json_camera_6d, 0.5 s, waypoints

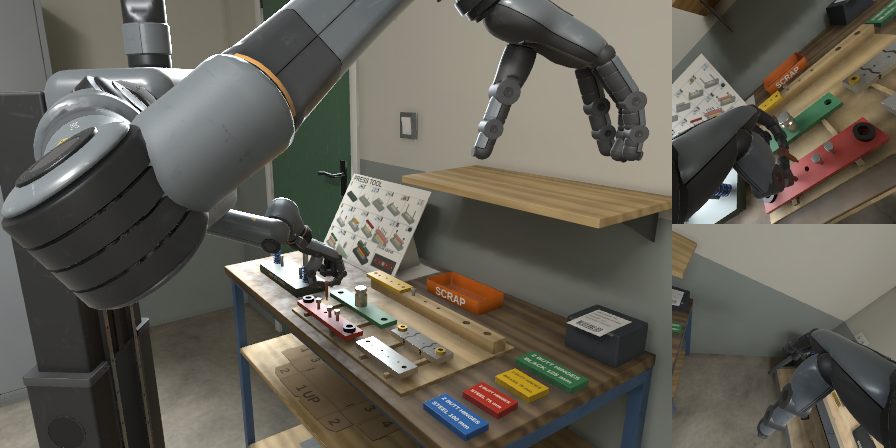R 198 -74 480, 3 96 27, 100 0 -9, 96, tips 17 -13 122, 29 106 123, 6 107 125, -18 107 121. L -23 156 1283, 3 96 27, -85 16 -49, 1, tips 17 -32 107, 25 -56 109, 6 -44 67, -13 -41 59. Base. Camera 590, -3 -96 -27
{"right": {"position": [0.198, -0.074, 0.480], "rotation": [0.088, -0.268, 0.959, 0.996, -0.003, -0.092], "gripper": 0.096, "thumb": [0.017, -0.013, 0.122], "index": [0.029, 0.106, 0.123], "middle": [0.006, 0.107, 0.125], "ring": [-0.018, 0.107, 0.121]}, "left": {"position": [-0.023, 0.156, 1.283], "rotation": [0.520, 0.214, -0.827, -0.854, 0.164, -0.494], "gripper": 0.001, "thumb": [0.017, -0.032, 0.107], "index": [0.025, -0.056, 0.109], "middle": [0.006, -0.044, 0.067], "ring": [-0.013, -0.041, 0.059]}, "base": [0.000, 0.000, 0.000]}

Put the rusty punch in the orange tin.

{"right": {"position": [0.199, -0.074, 0.481], "rotation": [0.088, -0.268, 0.959, 0.996, -0.003, -0.092], "gripper": 0.096, "thumb": [0.017, -0.013, 0.122], "index": [0.029, 0.106, 0.124], "middle": [0.006, 0.107, 0.125], "ring": [-0.018, 0.107, 0.121]}, "left": {"position": [0.074, 0.127, 1.293], "rotation": [0.512, 0.209, -0.833, -0.858, 0.158, -0.488], "gripper": 0.000, "thumb": [0.018, -0.038, 0.105], "index": [0.025, -0.050, 0.106], "middle": [0.006, -0.045, 0.063], "ring": [-0.013, -0.042, 0.056]}, "base": [0.000, 0.000, -0.001]}
